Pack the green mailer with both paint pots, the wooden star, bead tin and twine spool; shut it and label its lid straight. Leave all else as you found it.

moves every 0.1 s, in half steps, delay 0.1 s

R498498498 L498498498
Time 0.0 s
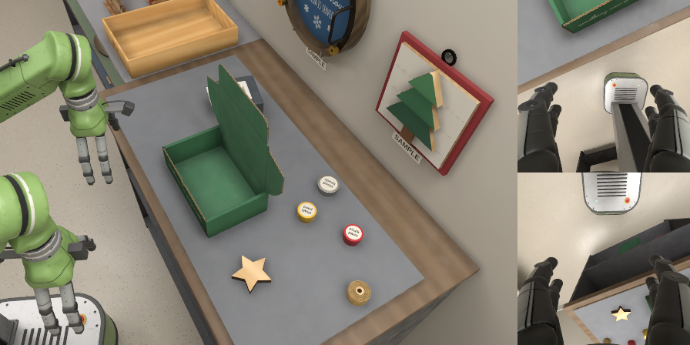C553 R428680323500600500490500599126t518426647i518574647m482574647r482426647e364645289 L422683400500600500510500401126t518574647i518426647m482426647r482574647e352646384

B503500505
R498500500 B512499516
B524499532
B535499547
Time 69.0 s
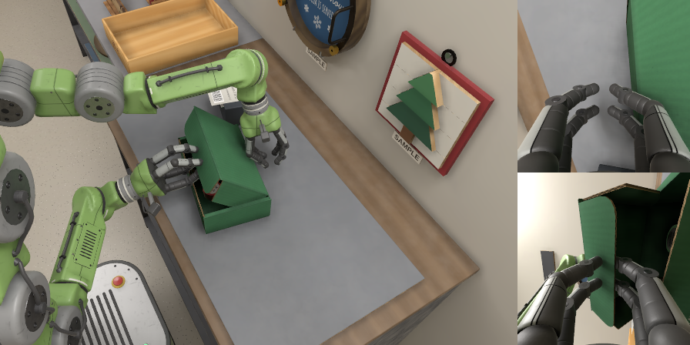C553 R472690402592481534518598507007t519490646i518513648m482513648r482488646e418690304 L515708420527595483405524481013t518515647i518486647m482486646r482514647e422658418

R487518495485500540500t500489499i500509498m500509498r500491500 L492496499506498485500
R489520495485500540500t500487500i500510498m500510498r500491500 L492494499506500483500
R489518495485500540500t500489500r500493500 L488492497506500483500
R487518495486500538500t500495500i500502500m500502500r500499499 L483488496506498481500
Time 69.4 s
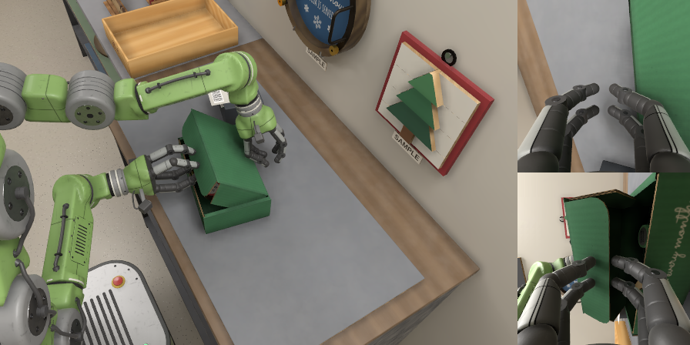C553 R469695401593509535491600497029t519477646i518522646m482522646r482474647e419688302 L515707420537592487408535482013t518514647i518486647m482486646r482515647e415662416

R485518496486500536500t500501500m500499500 L479486492508500479500
R485518496486502536500t500503501r500505500 L475486491507500477500t500501499
R487520495488500534500t500503501r500505500 L471486489507498477500
R488524497489500529500m500499500 L467488490509498475500
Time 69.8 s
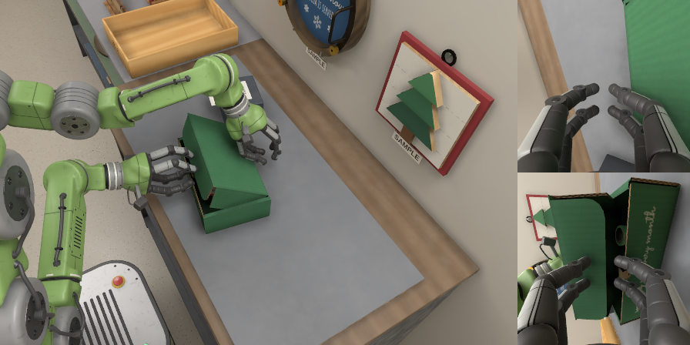C553 R466699399588535532467594489030t519477646i518523646m482523646r482472646e419687303 L512703419551586491414549485012t518514646i518486647m482486646r482514647e405669413

R490528497491500523500r500505500 L464490488509500475500
R492528499492500519500t500505499i500494499m500493499r500506499 L462492488509500477500t500501501
R494526499494500513500t500509497i500486496m500486496r500513496 L464496488508498479500r500510502
R494524499497500508500t500509497i500485495m500485495r500513496 L466496488506498479500t500501501
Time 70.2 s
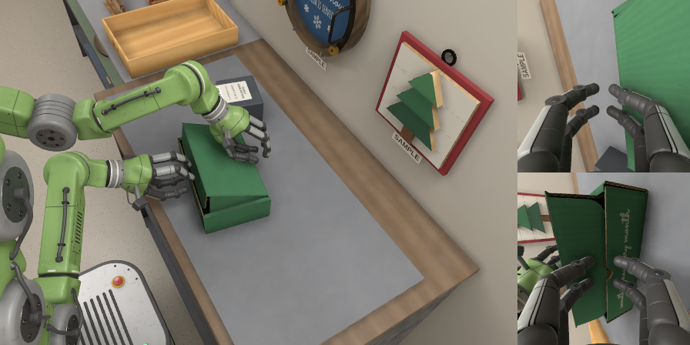C553 R464705399582549530454587483022t519482646i518520646m482519646r482479646e418687304 L506699417564576497424564488013t518515646i518486647m482486646r482512646e391675411

R492518497t500502499i500493498m500494498r500506498 L471498489504500485500r500511502
R492510499t500496501i500502501m500503501r500499501 L477500493503500490500
Rt500499502i500504503m500504503r500496503 L485502496r500510502
Rt500500502i500504502m500504502r500497502 Lt500501500
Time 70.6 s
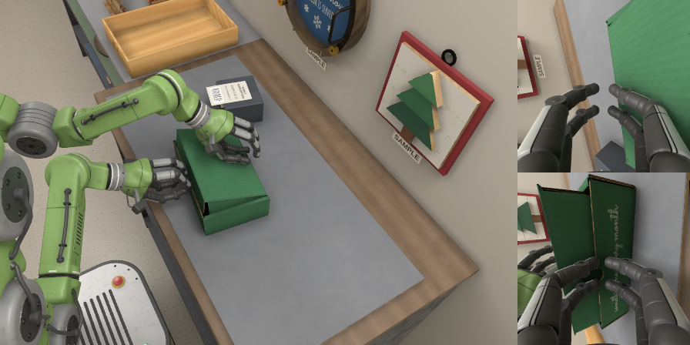C553 R463708398581551530452586483010t519486644i518511643m482511643r482486644e418687304 L502698415572570499431571490012t518514647i518486647m482486646r482515646e384678410

Rt500499502i500503502m500503502r500496502
Ri500503501
R497500494m500502501r500496502 L492508499502498500500
R480496468500498502500t500496501i500504501m500503501r500495502 L477506497503492496500
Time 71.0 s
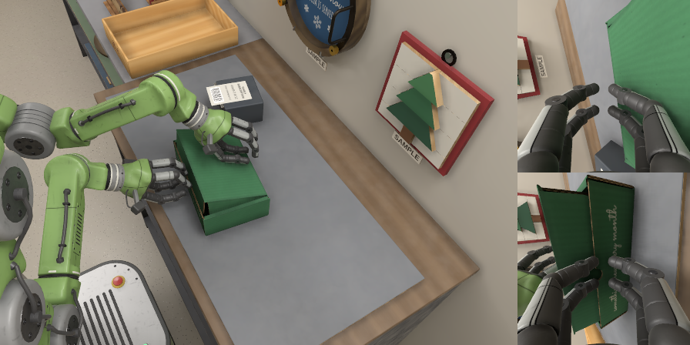C553 R463708398581551530452586483014t519485646i518515646m482515646r482484645e418687303 L501697415572570499431571490012t518514647i518486647m482486646r482515646e383678410

R464492438t500494501i500506501m500506501r500494501 L463506492507484489500t500502500
R469482411502498504500t500492501i500508501m500508501r500494501 L454508487510482483500
R486474399502498504500t500494500m500507500r500496500 L452508484511484478500r500509503
R504470397501498506500 L456512485511484476500
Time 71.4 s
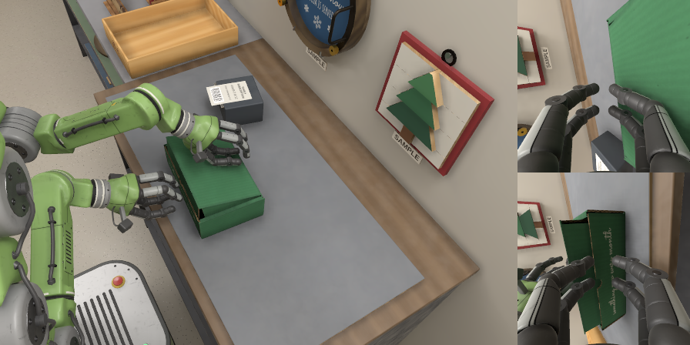C553 R457705381579552532451585483029t519477647i518522647m482522647r482477647e425680287 L494697414578561511440579488012t518513646i518486647m482486646r482517647e371681408

R515466408499500508500 L460520489509486477500r500506502
R517470427497502508500 L469526492508490481500t500505501r500504501
R514476450497500506500 L479514496506492483500t500502500r500507501
R509486475 L486512498505496489500t500501500
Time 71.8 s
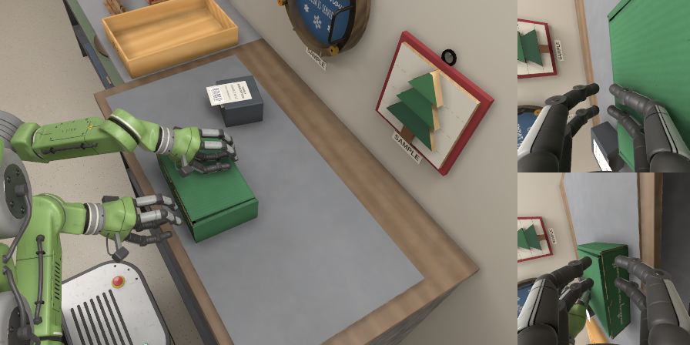C553 R461699365576557532446582482032t519476646i518524647m482524646r482476646e426669270 L489699412584550521452587488014t518515647i518486647m482486646r482513647e361683409

L490506503
Re502528504 L494490519498498502500r500510502
L497476541497496506500t500500501
Re503524506 L499474571495494511500t500499500r500508501
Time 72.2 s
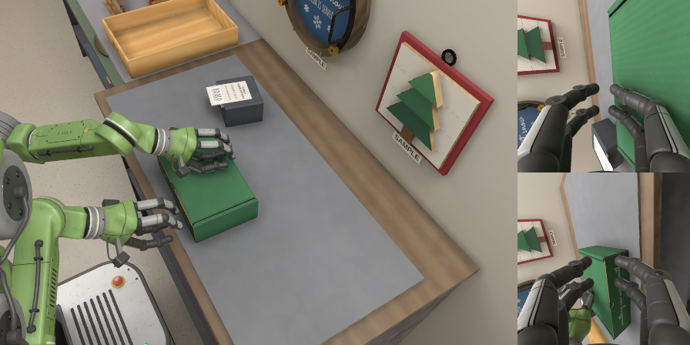C553 R461698364576557532446582482032t519476646i518524647m482524646r482476646e425669268 L487697415583550522451586487014t518516647i518486647m482486646r482520648e361683409

Re500518504 L497480593492494517500r500497499
L493486606488498520500r500494499
L491490610486502520500r500493498
L483494609486504518500r500496499
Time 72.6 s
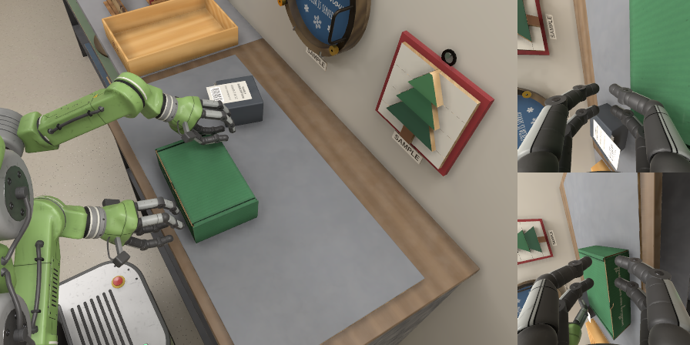C553 R461698364576557532446582482032t519476646i518524647m482524646r482476646e425671269 L486694437576563519441578480013t518515646i518486647m482486646r482517647e368680408

L475498606488506514500
L458504600495506507500
L444508589502504498500
L433514577509498489500
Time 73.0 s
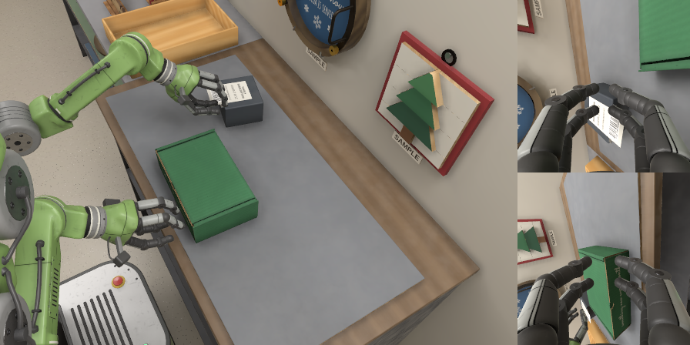C553 R461698364576557532446582482032t519476646i518524647m482524646r482476646e425671269 L476695460574566513437575480013t518515646i518486647m482486646r482515647e371679411

L433520563514494484500
L453526548514494486500
L478526533513494490500
L494516519507496495500
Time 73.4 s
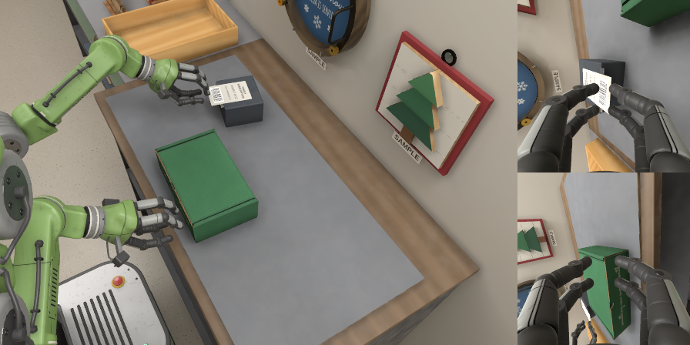C553 R461698364576557532446582482032t519476646i518524647m482524646r482476646e424671269 L468700469579558521444581484013t518515646i518486647m482486646r482515647e364682406

hold
L500502500
hold
L502502500t500503500i500497500m500497500r500503500
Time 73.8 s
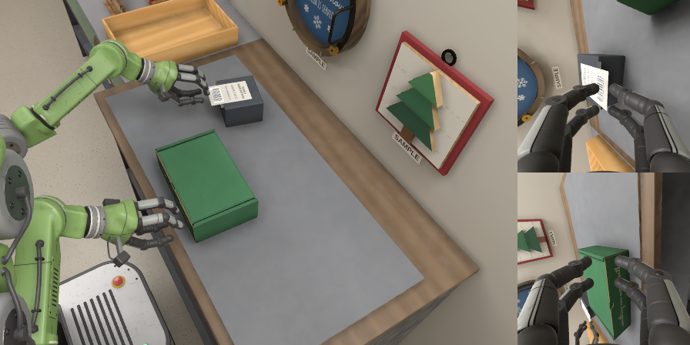C553 R461698364576557531446582482032t519476646i518524647m482524646r482476646e425671269 L468701470579558522445582485013t518515646i518486647m482486646r482515647e363682406

L514508502t500505500i500494500m500494500r500505500
L525518505t500505500
L529522507
L527520509
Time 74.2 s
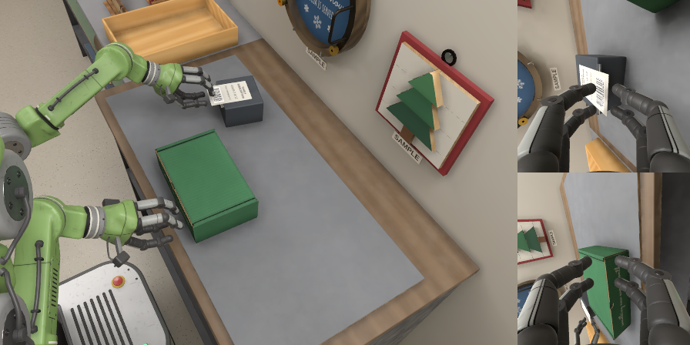C553 R461698364576557531446582482032t519476646i518524647m482524646r482476646e425671269 L473704470579558522444582485024t518520647i518480647m482481646r482519647e366683408

L517512504
L504504502
hold
hold
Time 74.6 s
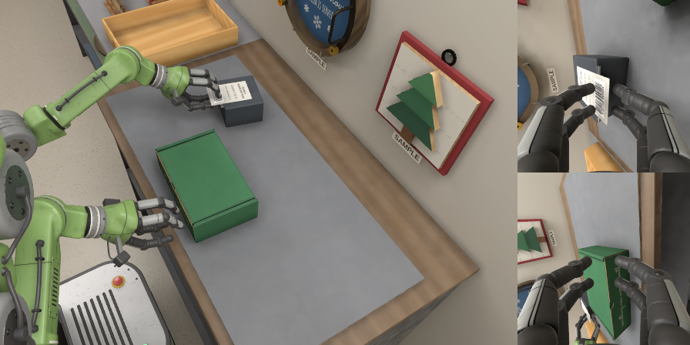C553 R461698364576557531446582482032t519476646i518524647m482524646r482476646e425671269 L475706471579558522444582485024t518520647i518480647m482480646r482520647e367684409

hold
hold
hold
L498500502
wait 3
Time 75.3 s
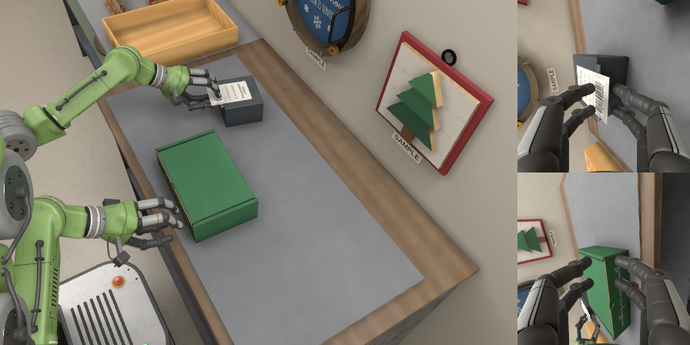C553 R461698364576557531446582482032t519476646i518524647m482524646r482476646e425671269 L475706472579558522444582485024t518520647i518480647m482480646r482520647e367684409

Lt500495500i500506500m500504500r500495500
hold
Lt500495500i500506500m500504500r500495500
Lt500495500i500506500m500505500r500495500
Lt500495500i500506500r500495500
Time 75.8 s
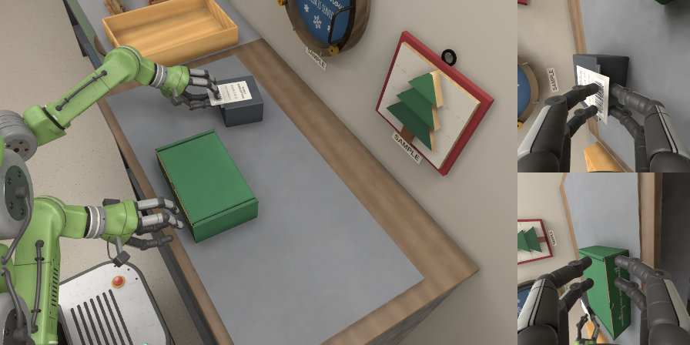C553 R461698364576557531446582482032t519476646i518524647m482524646r482476646e425671269 L475706471579558522444582485011t518514647i518486647m482485646r482514647e367684409

Lt500495500i500506500m500505500r500495500
Lt500495500i500506500m500505500r500494500
Lt500495500i500501499m500505500r500494500
Lt500495500m500505500r500494500
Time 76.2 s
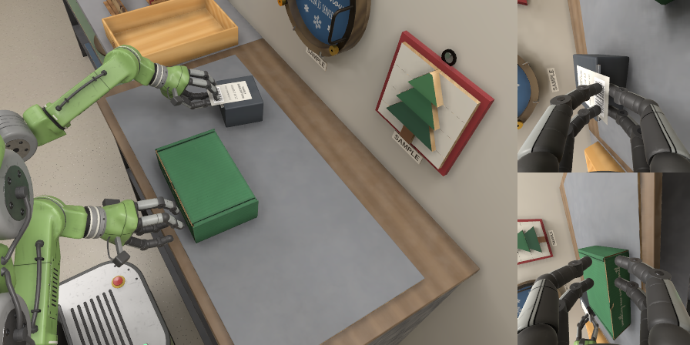C553 R461698364576557531446582482032t519476646i518524647m482524646r482476646e425671269 L475706471579558522445582485003t518509647i518490648m482490647r482508647e367684409

Lt500498499i500506498m500502499r500497499
Lt500496497i500512495m500508496r500494496
Lt500493496i500517494m500513494r500489494
L502488500500500500500t500491496i500517493m500514494r500488494
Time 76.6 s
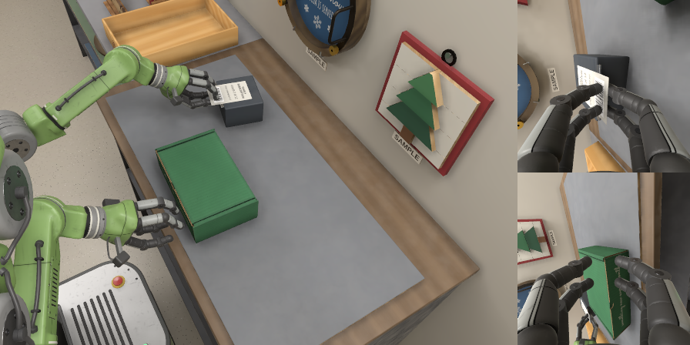C553 R461698364576557531446582482032t519476646i518524647m482524646r482476646e425671269 L475705471579557522445582485000t518507646i518491647m482491646r482506646e367684409

L504464500m500513494
L506436497500502502500t500493497i500515494
L507412491502504504500
L507406475505512509500i500513494m500511495
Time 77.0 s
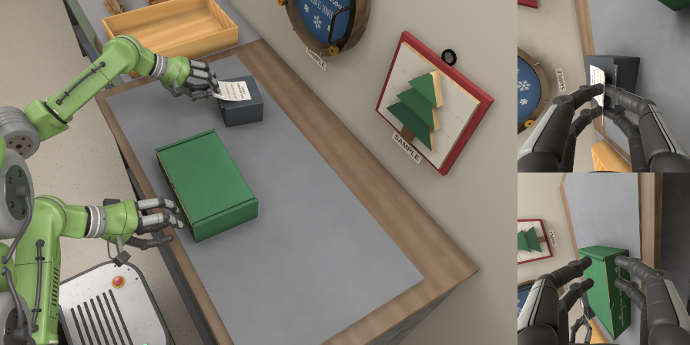C553 R461698364576557531446582482032t519476646i518524647m482524646r482476646e425671269 L476691470578559521443581487000t518506646i518494647m482493646r482505646e370681411

L506412453508522519500
L504428435511530525500i500512494
L503448427511536527500
L501466423509540527500
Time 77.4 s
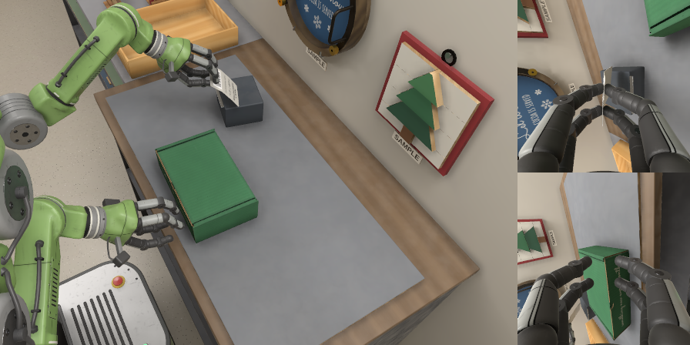C553 R461698364576557531446582482032t519476646i518524647m482524646r482476646e425671269 L477679458572569511430572504000t518506646i518494647m482493646r482505646e376674415

L500478419509542525500
L500486419507542523500
L502490419505544522500
L502494419504546520500
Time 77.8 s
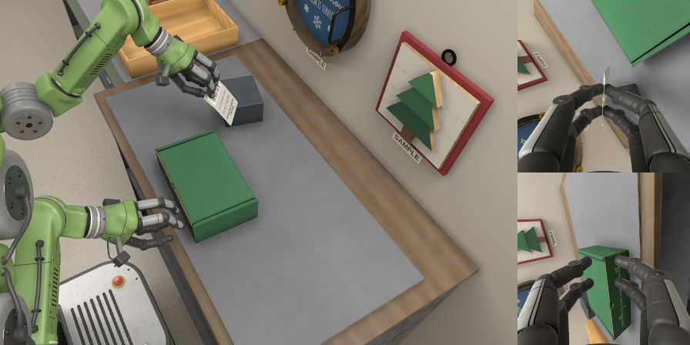C553 R461698364576557531446582482032t519476646i518524647m482524646r482476646e425671269 L477675441560580496424558530000t518506646i518494647m482493646r482505646e382667416

L500498419502546518500
L500502421500546514500e526480501
L500504421497548512500e530488500
L500504421497548510500e532490500
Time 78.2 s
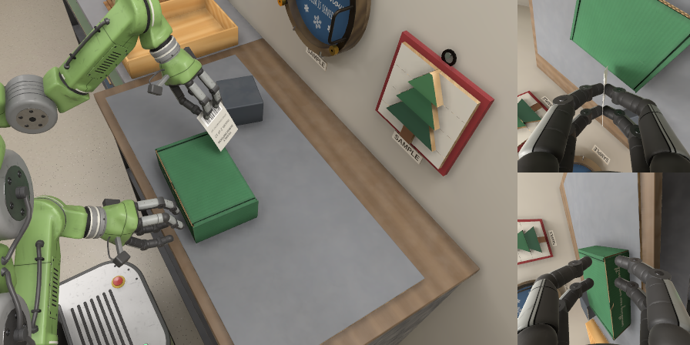C553 R461698364576557531446582482032t519476646i518524647m482524646r482476646e425671269 L478676423546586479433549556000t518506646i518494647m482493646r482505646e387663416

L500506421495548511500e532490496
L501508423495546509500e530490494
Re500500500 L501508429493542505500e521486493
L499506442492534503500e517490494
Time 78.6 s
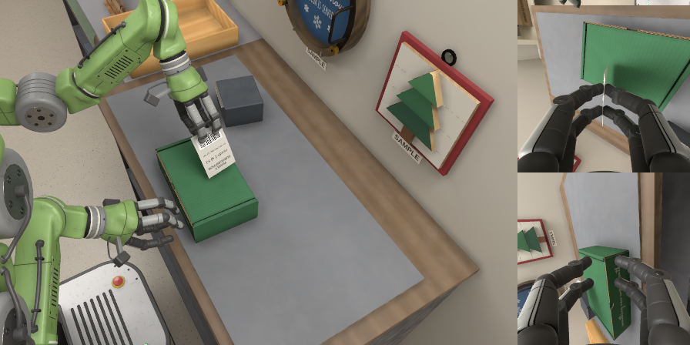C553 R461698364576557531446582481032t519476646i518524647m482524646r482476646e425670269 L478677407531588463452548573000t518506646i518494647m482493646r482505646e393661415

L497504458494526501500e514496496
L499502476496516500500e510498497
Le504500500
hold
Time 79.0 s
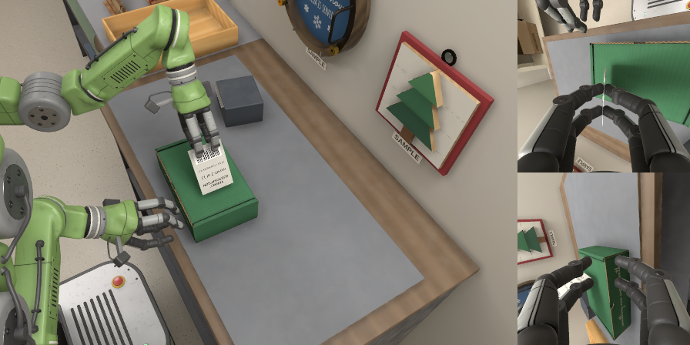C553 R461698364576557531446582482032t519476646i518524647m482524646r482476646e425671269 L478678400525587457461550578000t518506646i518494647m482493646r482505646e396660414

hold
hold
L495516505498498500500
R500496502 L493532509498496502500
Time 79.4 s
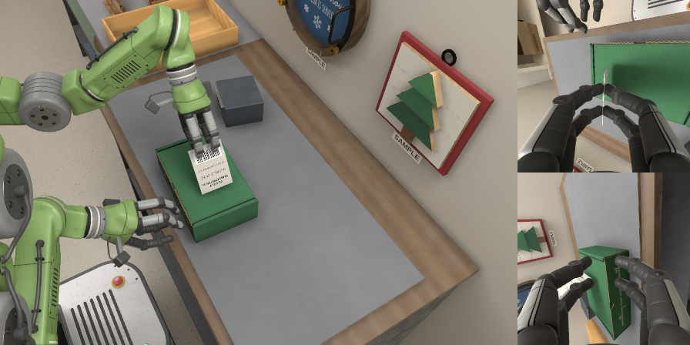C553 R461698364576557531446582482032t519476646i518524647m482524646r482476646e424671269 L478679401525586457461550577000t518506646i518494647m482493646r482505646e395661414

R514482514 L490536517
R528468533500498500500 L485532526500498500500
R537464558498494500500 L482532530
R540468582498490498500 L482530530
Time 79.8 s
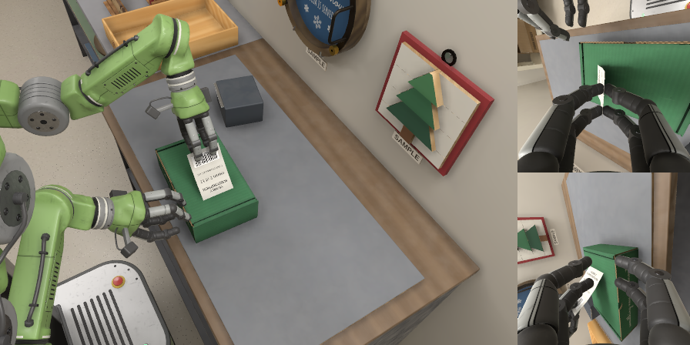C553 R467693371575558532446582480032t519476646i518524647m482524646r482476646e412676277 L475687405525586457459550576000t518506646i518494647m482493646r482505646e392665415

R544478595498488496500 L485530528
R546488599498488498500 L487534526r500490495
R554500592498490498500 L489536524
R558510580 L489536522
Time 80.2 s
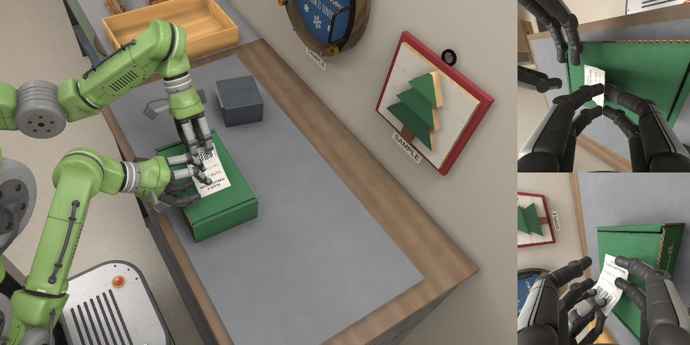C553 R477691391573557537449582474032t519476646i518524647m482524646r482476646e409686301 L473694411525586456459550576000t518506646i518494646m482493646r482505646e389668416

R545522557500496500500 L488536518
R524534533 L488532516
R508538513 L491518509
R500532504 L494506503
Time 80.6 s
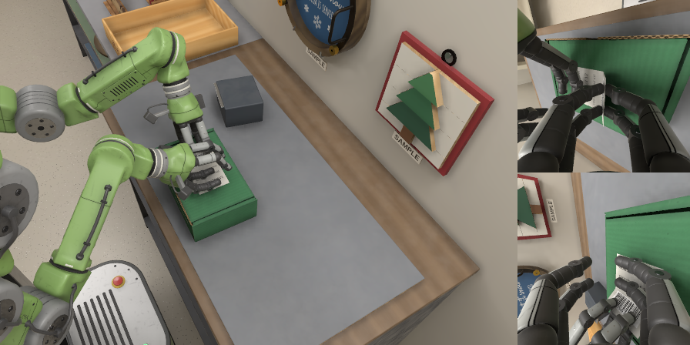C553 R484698400573558538449582474032t519476646i518524647m482524646r482476646e411688310 L471700415525586456459550576000t518506646i518494646m482493646r482505646e387671416

R496520500
hold
Rm500503501
Ri500504500
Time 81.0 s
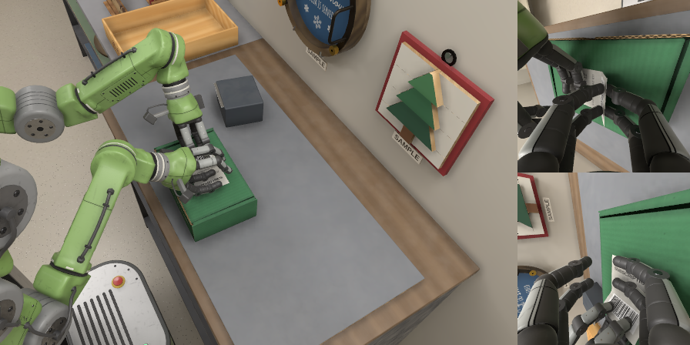C553 R484698400573557538449582473029t519476646i518521646m482520646r482476646e411689309 L471701415525586457459550576000t518506646i518494646m482493646r482505646e387671416

Ri500505501m500505502 Lt500495498i500509496m500508496r500492497
R498510500m500506501 L498496498t500498499i500503499m500503499r500497499
R498512500i500506501m500507501 L500492496t500501500i500499500m500499500r500501500
Ri500507501m500507501 L500492496t500501500r500501500
